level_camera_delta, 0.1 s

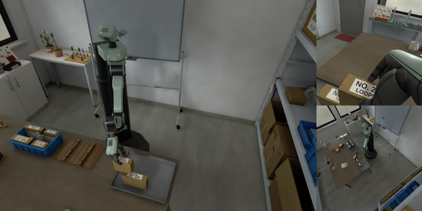R -221 1092 806, 41 90 -12, -28 -1 -96, 28, tips 19 24 148, 20 87 150, 8 54 76, -13 52 67. Base. Camera 1334, 1 62 79, 100 -2 0

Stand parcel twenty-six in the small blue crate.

R451499523501500500485t501516497i502485497m500499501r500500500 B500500500
